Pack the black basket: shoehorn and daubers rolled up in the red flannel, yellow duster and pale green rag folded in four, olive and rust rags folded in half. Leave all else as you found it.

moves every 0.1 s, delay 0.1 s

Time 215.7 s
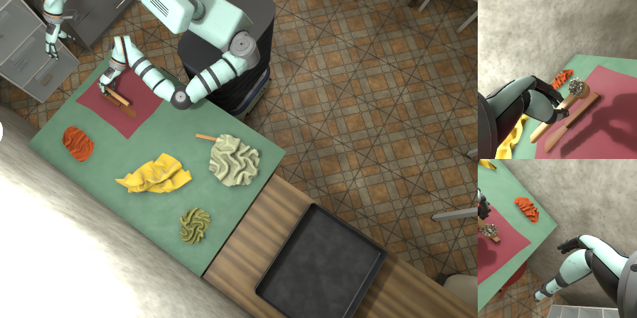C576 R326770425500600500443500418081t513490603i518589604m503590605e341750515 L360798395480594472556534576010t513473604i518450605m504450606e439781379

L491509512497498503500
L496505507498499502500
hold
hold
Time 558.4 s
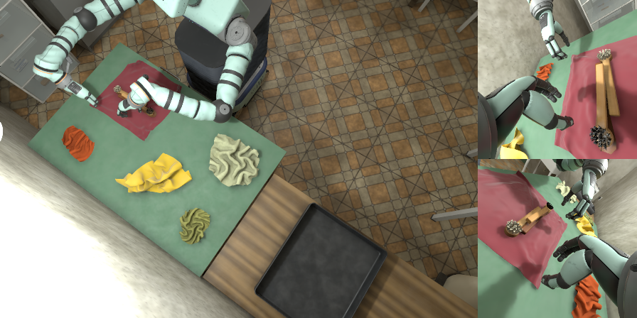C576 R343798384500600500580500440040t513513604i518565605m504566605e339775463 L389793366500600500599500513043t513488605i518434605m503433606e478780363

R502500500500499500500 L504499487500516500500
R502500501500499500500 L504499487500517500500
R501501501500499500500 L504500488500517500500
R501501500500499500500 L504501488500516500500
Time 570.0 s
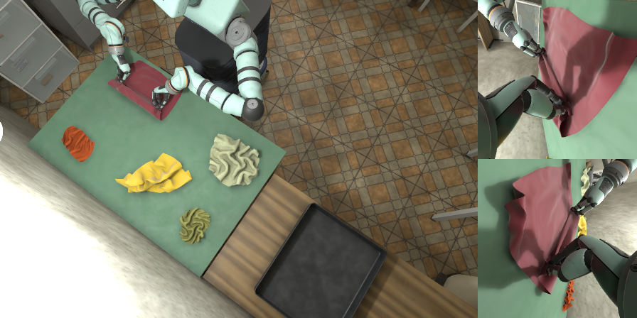C576 R368808412453579460567502426000t514531603i518542605m504537605e329788502 L412808381475579443592501461000t511466604i518459605m504460605e508770361

hold
hold
hold
hold
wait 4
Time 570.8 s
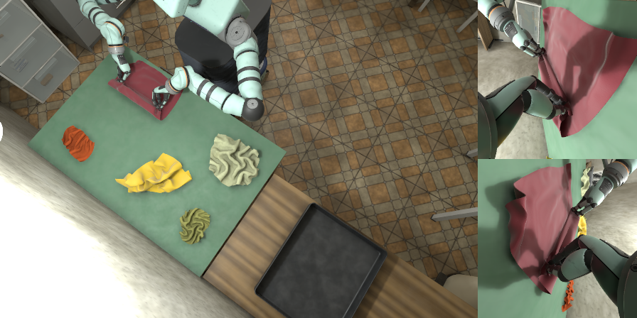C576 R368808412453579460567502426000t514531603i518542605m504537605e329788502 L412808381475579443592501461000t511466604i518459605m504460605e508770361

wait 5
R498501502501501500500t503529485 L503502499500500499500
R499503504502501499500t502524489i498482491m501495496 L504503500502500499500t505474486i497519490m500507496
R499504506503500498500t500508497i499497497m500507500 L505503501503499498500t503492495i499502497m500495499
R498503506503500498500t499493501i500512501m500516501 L506503501504499497500t502509500i500488501m500488500
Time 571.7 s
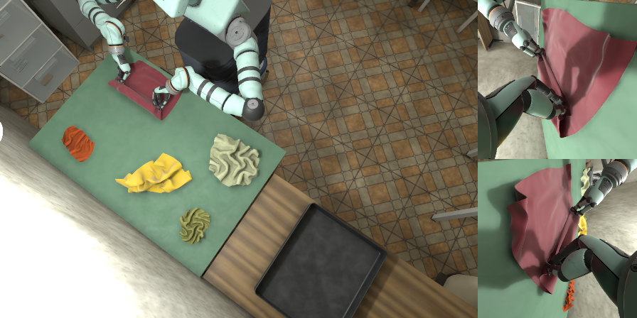C576 R368809413454580461567502426000t513532603i518543606m503537604e329788503 L412809381476580445592501461000t511466604i518458605m502459605e508770361

R499501507504501497500t499488501i500511499m500516501 L507501502505500497500t502513500i499488499m501487500e505494501
R500500507505501495500t499485502i500512499m501517501 L507499503506500497500t501516501i499486499m501486500
R501499506506500494500t500492501i500509498m502514500 L506499503507500497500t500508501i499489499m501489501
R502497507507500494500t500498501i500507499m502511500 L506497504508500497500i500493500
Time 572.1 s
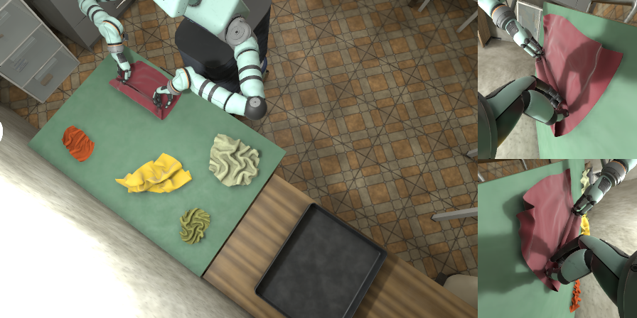C576 R368809416459585466567502425020t513522604i517556605m503555605e329785505 L415810383479585452592500461021t513478604i517444605m503444605e511767361

R503494507507500494500 L506493505508500496500i500500501m501498501
R504490506506500493500t500505499i500503500m500504500 L505489506508500496500t500499500i501503501
R503485505506500493500t501513497i500494500m499496500 L504486505508500496500m500503500
R502484503506500494500t502522492i500487497m499491498 L502485503508500497500m499503500
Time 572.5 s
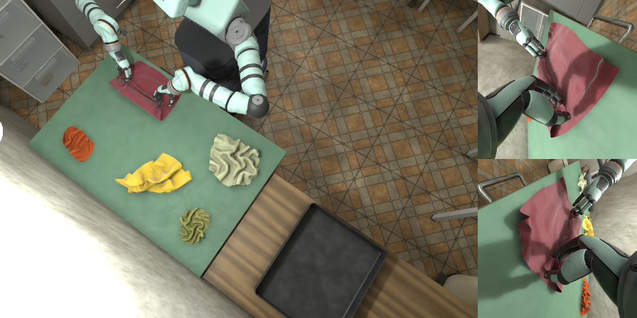C576 R370807418468592475567503426026t513524604i518562604m505563605e328780505 L417807385484591462592500461025t513478604i518442606m504440606e512763362

R502489502503500496500t500496501i500498501m499497501 L501489502505500498500m499503500
Rt499494502m500501501
Rt500501500i500499500m500499500
R500499500t501515495i500490497m500495498
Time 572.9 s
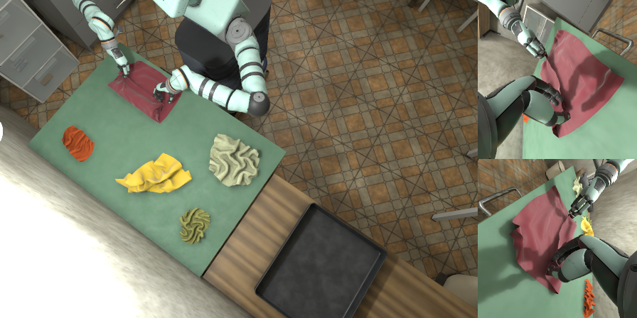C576 R370804419473594479567503426016t513529603i518557605m504559605e328778504 L418804386487594468592500461022t513478604i518443606m503443606e512761362

Rt501510497i500493499m500496499
Rt500501500i500499500m500499500
Rt499495502i500503501 L501500500
Rt499494503i500503501
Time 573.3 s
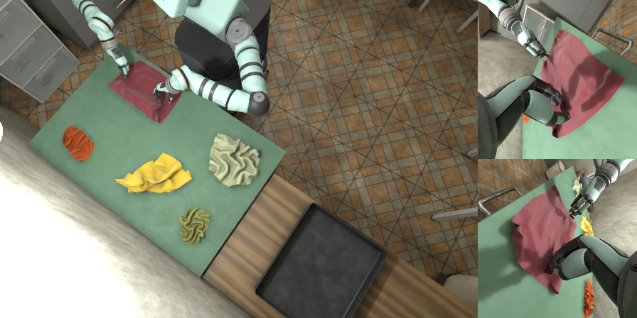C576 R370804419473594479567503426002t514538601i518551604m504555604e328778504 L418804386487594468592500461022t513478604i518443606m503443606e512761362

Rt500495502i500503501m500501501 L500499501
Rt500496502 L500499501
hold
hold
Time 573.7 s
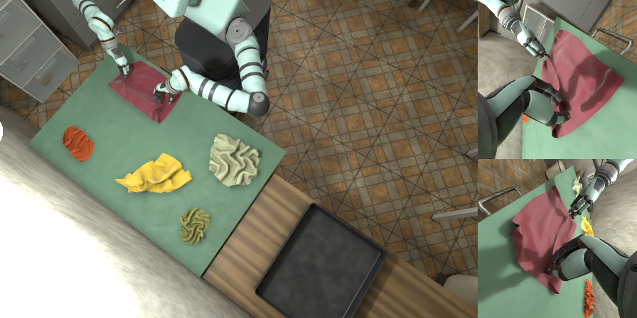C576 R370804419473594479567503426010t513532604i518554605m504556605e328778504 L417804385487594468592500461022t513478604i518443606m503443606e512762362

Rt500499500
Rt500498500i500501500 Lt500504500i500496500m500496500
Rt500494501i500504501m500503501 Lt500509500i500491500m500491500
Rt500486501i500509501m500507500
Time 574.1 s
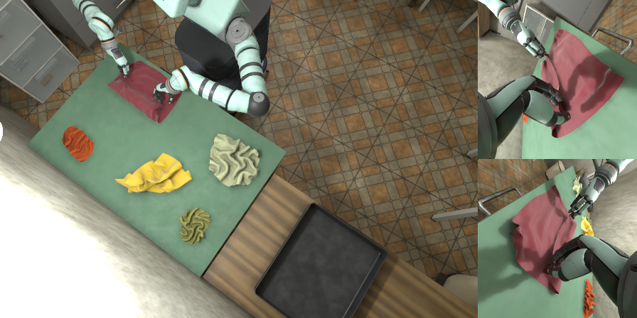C576 R370804419473594479567503426014t513529604i518555605m504557605e328778504 L417804385487594468592500461029t513481604i518439606m503440606e512762362

Rt500484500i500510500m500509500
hold
Ri500504500
Rt500497500
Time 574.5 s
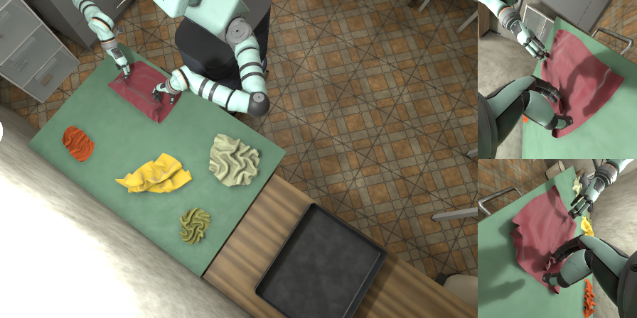C576 R370804419473594479567503426038t513515604i518565605m504566605e328778504 L417804385487594468592500461040t513487604i518434606m503434606e512762362

hold
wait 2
R501496502501499499500 L502496502502500499500
R502491506504498494500 L505490505506501497500
R504486511507496490500 L508485509510503496500
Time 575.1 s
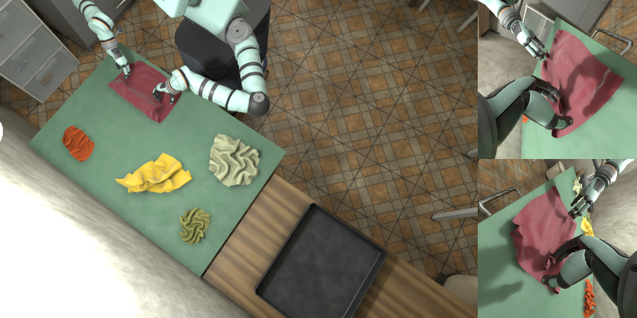C576 R370803420475595480568503427040t513513605i518566605m504566605e328777505 L418803386488595470592499461040t513487604i518434606m503434606e513760362

R510486514508495490500 L510485514512505495500
R516490515508494490500 L511489518512506494500
R520495515508493491500 L510495521511506494500
R521499515508493493500 L510499523509506495500
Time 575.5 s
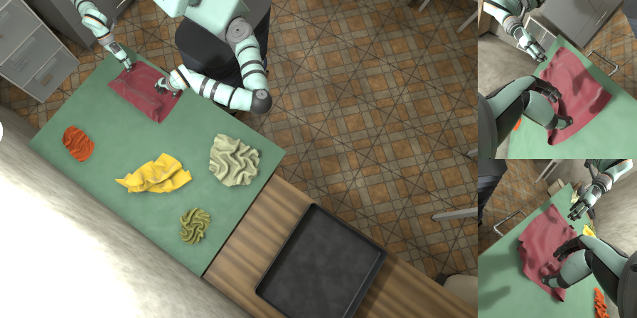C576 R376799426491599490574500433040t513513605i518566605m504566605e328774505 L422799393494599488589500454040t513487604i518434606m503434606e514758363

R521503513507494494500 L509503522507507496500
R519506511505494496500 L507507520506507497500
R515509509503494497500 L505509516504506498500
R511509506502495498500 L504508511502504499500
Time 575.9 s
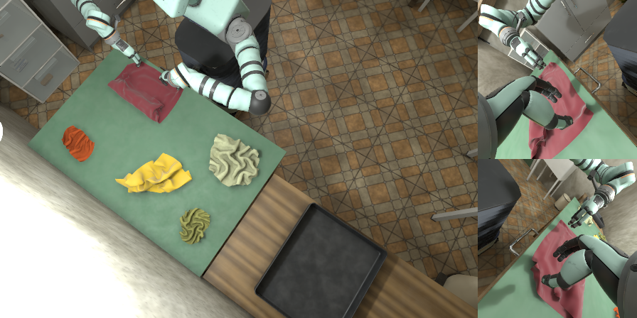C576 R384801431499600498580500440040t513513605i518566605m504566605e328776503 L426801402499600498584500445040t513487604i518434606m503434606e512760362

R506505503 L502504506501502499500
hold
R501498501
R501498501
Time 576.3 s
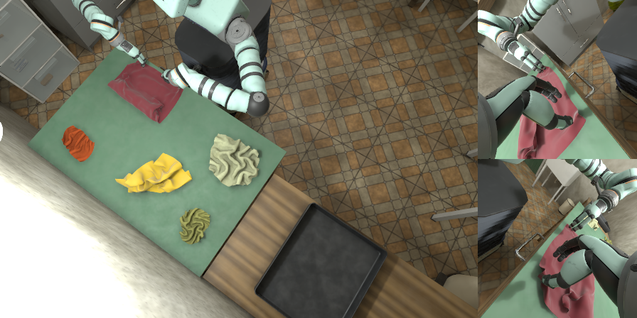C576 R386803432500600500582500443040t513513605i518566605m504566605e328777503 L426803404500600499582500443040t513487604i518434606m503434606e512761362

R500500501500501500500t500502500i500499500 L501501501
R499505503500504500500t500507499i500496499m500498499 L502506501
R499509505500506500500t500502500i500499500m500499500 L503510500
R500511504500504500500t500499500m500499500 L503511500
R500510502500502500500 L502511501
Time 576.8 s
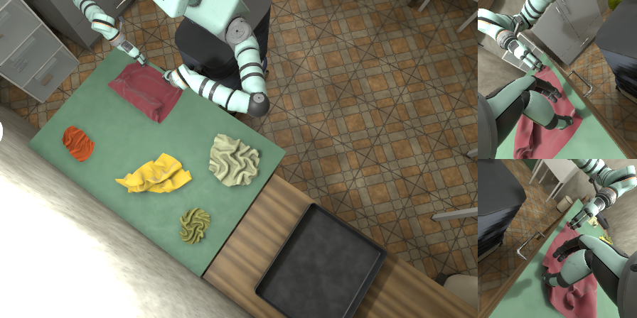C576 R386806433500600500578500438035t513517604i518564605m504565605e328778506 L427807404500600499582500443040t513487604i518434606m503434606e513763362

R500509501 L501509501
R501507501 L501506501
R501503501 L501503501
hold
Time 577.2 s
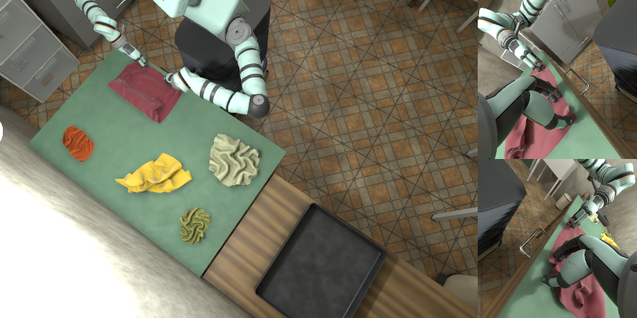C576 R386810434500600500578499437037t513514604i517564605m504565605e328780507 L427810404500600499582500443040t513487604i518434605m503435605e513765362

hold
R501501500t500504500i500496500m500496500 L499501501t500496500i500504500m500504500
R502501499t500505500i500495500m500495500 L498501502t500494500i500505500m500505500
R502501499 L498501502i500505500m500505500
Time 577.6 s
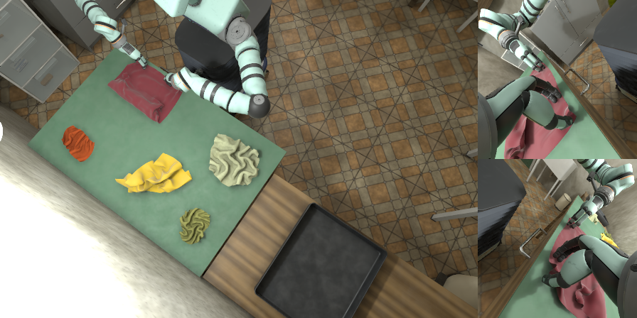C576 R386810433501600500578499437035t513515604i517563605m504563605e328780506 L427810405500600500582500443037t513486604i518436605m503437605e512765362

R502501499t500505500i500495500m500495500 L498502502t500495500i500505500m500505500
R502501499t500505500m500495500 L498502502t500495500i500505500m500505500
R502501499t500505500i501495500m500495500 L498501502i500505500m500505500
R502501499t500505500i501495500m500495500 L498502502t500495500i500505500m500505500
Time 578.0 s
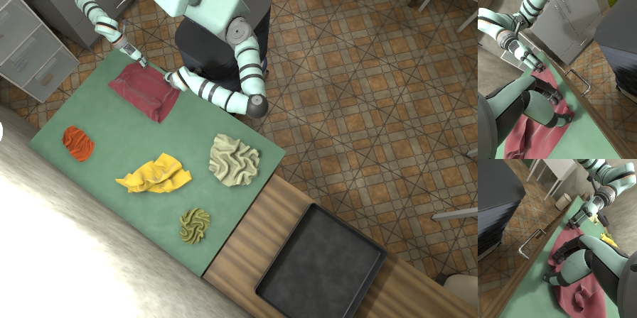C576 R387810433500600500578500437027t513518605i517559605m504557605e328781505 L426810405500600500582500443028t512482605i518441605m503442605e510765361

R502501499t500506500i500495500m500495500 L498502502t500495500i500505500m500505500
R503501499t500506500i500495500m500495500 L498502502t500494500i500505500m500505500
R503501499t500507499i500495500m500495500 L498502502t501493500i500505500m500505500
Rt500508499i500495500m500495500 Lt501493500i500505500m500505500
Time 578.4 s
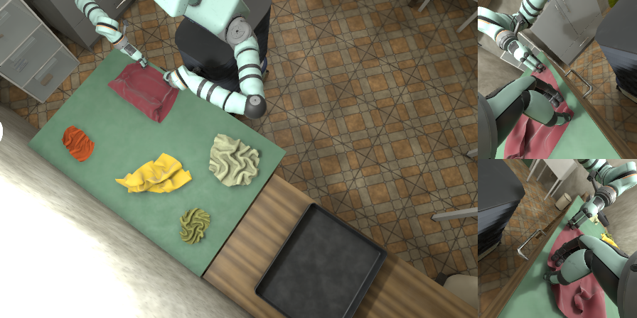C576 R388810432500600500578500437021t512519605i518554605m504551605e328781504 L425810406500600499582500443021t512481605i518446605m503448605e509765361

Rt501510499i500495500m500495500 Lt501497499i500505500m500505500
R500502500i500494500m500495500 Li500506500m500506500
Rt500505500i500494500m500495500 Li500506500m500506500
Rt500504500i500499499m500495500 L500502500i500507500m500506500
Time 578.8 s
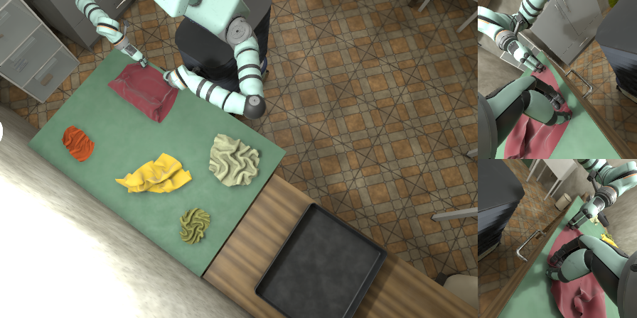C576 R388810432501600500578499437006t513528604i518550606m504545605e328781503 L424810406500600499582500443013t513478605i518451606m503453606e508765361

Rt500505500m500495500 Li500508499m500502499
Rt500505500m500495500 Li500508498
Rt500505500 Lt500492498i500508497m501504498
Rt500506500i500499500m500499500 Lt502479493i498515493m501509496
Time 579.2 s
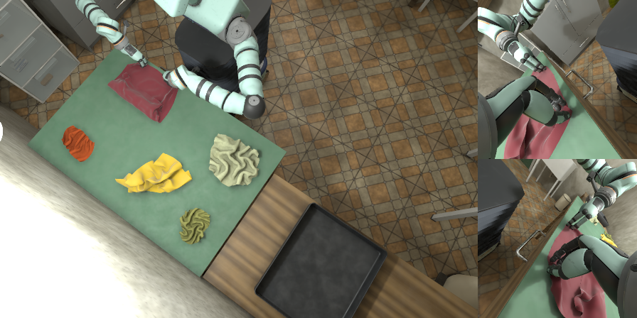C576 R388810432501600499578499437000t513532605i518550605m503540606e328781503 L424810406500600500582500443009t513477604i518457606m503455605e508766361

Rt500507499 Lt503469487i498519489m501513494
R499501501t500508499i500501500m500500499 L501500500t504470486i497517490m501513494
R500499501t501513495i500493498m500494497 L501498500m501512494
Rt502524488i499485494m501489495 Li497519489m501513493
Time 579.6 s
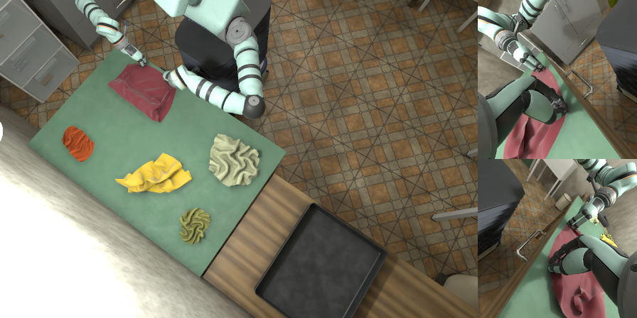C576 R388810432500600500578500437000t514536605i518550605m503542606e328781503 L424810407500600499582500443000t510466602i518461604m503458605e508766361

R500499500t504534479i498477489m502485492 L501498499t507475487i497520488m502514493
R499492499t504534480 L501492498i497520488m502514493
R497485498 L500485495500499500500t507475487e502490501
R495481496 L499481493t508474487m501515492
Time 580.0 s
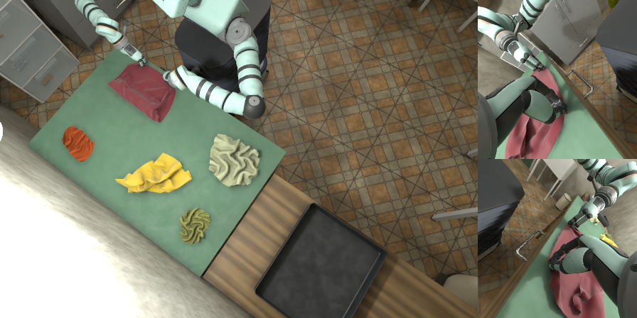C576 R388808431500600500578500437000t515540604i519548605m503536604e328779503 L424808405500600499582500443000t509466602i517464603m504459606e509763361

R494481494 L497481493500499500500t508473486i497519488m501515491
R494482493499500499500 L496481492501499501500
R494482493 L496482492501499501500
R494482493499500499500 L496482492500499501500
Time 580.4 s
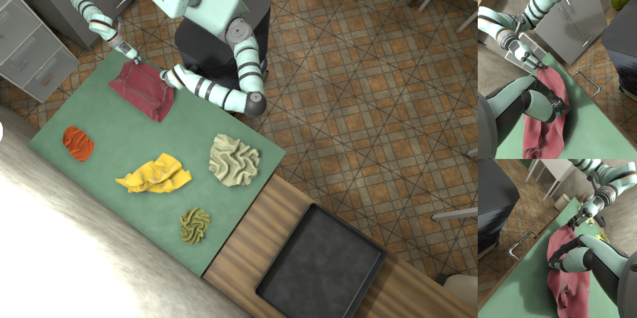C576 R385800429501600499578499437000t516541604i519548605m504535604e328776501 L423800402499600500583501444000t508465602i517464603m504459607e509760362

R494482493499500499500 L496482492501499502500
R494483493499500499500 L496483491
R494485493 L496485492500499501500
R496490496 L498490496
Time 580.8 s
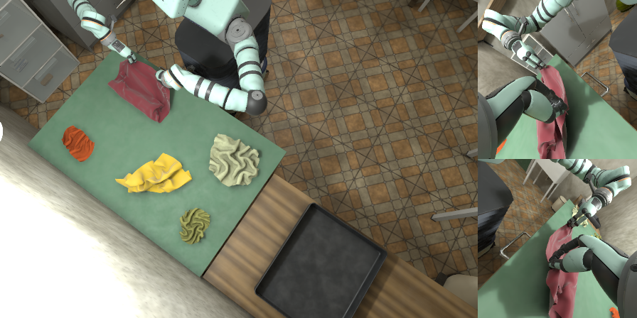C576 R382793425502600498578497437000t516541604i519549605m504535604e328773498 L420793398497600501584503445000t508465602i517464603m504459607e509757362

hold
hold
hold
hold
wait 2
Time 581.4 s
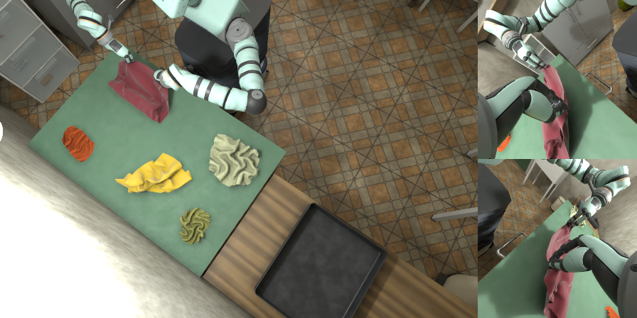C576 R381791424502600498578497437000t516541604i519549605m504534603e328773498 L420791397497600501584503446000t508465602i517464603m504459607e509757362

hold
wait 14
R499493498499500499500 L499493497501500501500
R496487495 L497488494
R495486494499500499500 L496486494501500502500
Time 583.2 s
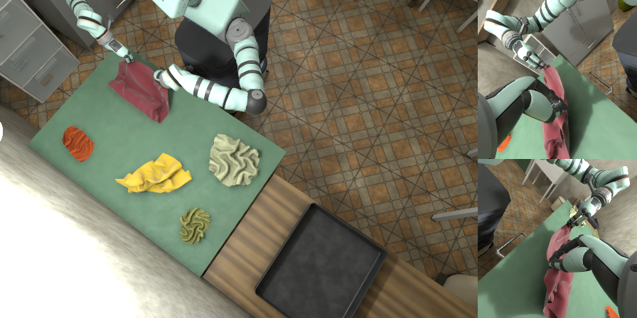C576 R380790423503600497578496437000t516541604i519549605m504534603e328772497 L420790396496600502584504446000t508465602i517464603m504458607e509757362

R496486494498500498500 L496486494501500502500
R496486494498500498500 L497486493501500502500
R495486495 L497485494
R495486495499500499500 L496485493501500502500
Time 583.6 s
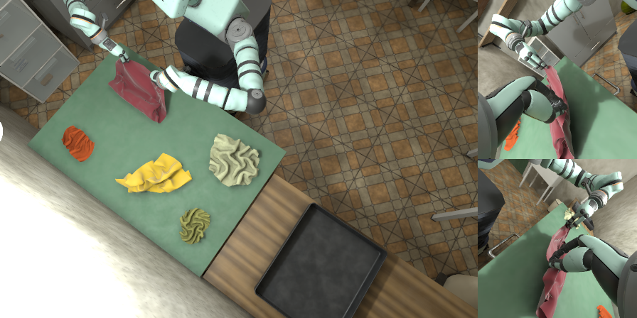C576 R378784420506600495578493437000t516542604i519549605m504530601e328771495 L418784393494600504584507446000t508465602i517464603m504459607e508756362

R496485495498500498500m500497498 L496486494
R496486494 L497487494501500502500
R496488495499500499500 L498488495
L499492497
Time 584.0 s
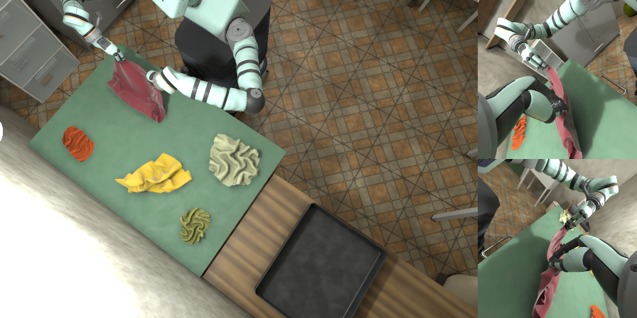C576 R376779418508599494577490438000t516542604i519549605m504530601e328769493 L416779390491599505583510446000t508465602i517464603m504459607e507755363

R500497500
hold
hold
hold
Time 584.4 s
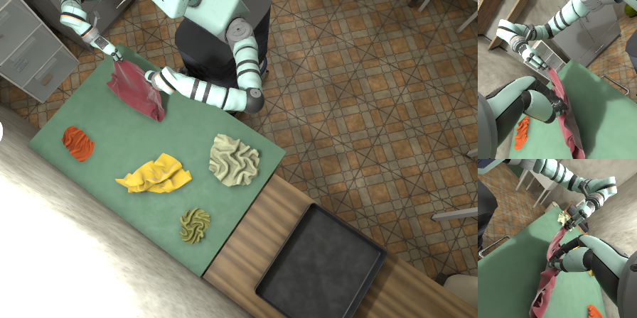C576 R375778417508599493577489438000t516542604i519549605m504530601e328769493 L415778389491599505583510446000t508465602i517464603m504459607e507755363

hold
hold
hold
hold
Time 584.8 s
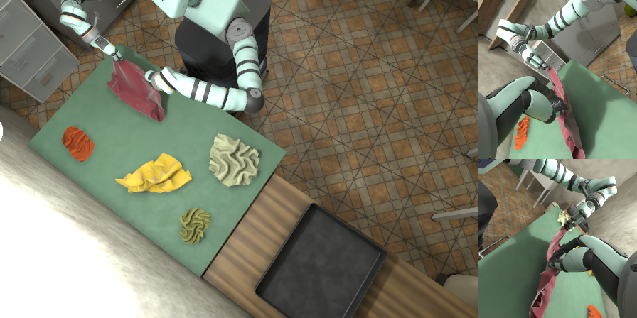C576 R375778417508599493577489438000t516542604i519549605m504530601e328769493 L415778389491599505583510446000t508465602i517464603m504459607e507755363

hold
R499495500 L500495499500500501500
R498493498499500499500 L499492498501500501500
R498492497 L498491497501500501500
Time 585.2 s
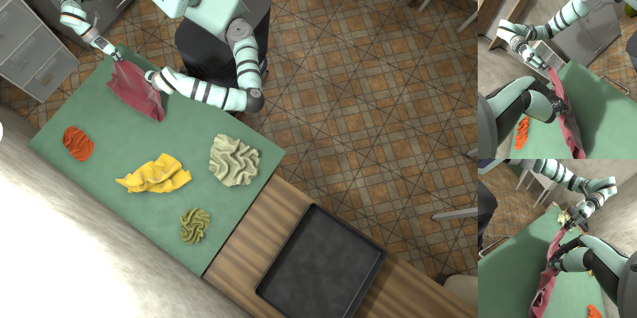C576 R375776417509599493577489438000t516542604i519549605m504530601e328769493 L415776389490599506583511446000t508465602i517464603m504459607e507755363

R498491497499501499500 L498491497501500502500
R499491497499501499500 L498491497
R499492498499500499500 L499492498
R499495499499500499500 L500495499500500501500
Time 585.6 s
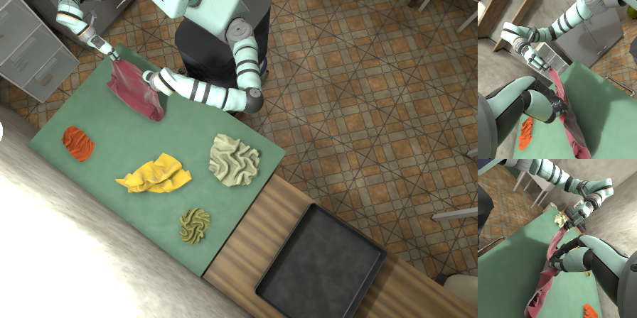C576 R374774415510599492577487437000t516542604i519549605m504530601e329768491 L414773387489599507583513446000t508465602i517464603m504459607e506754363

hold
hold
hold
hold
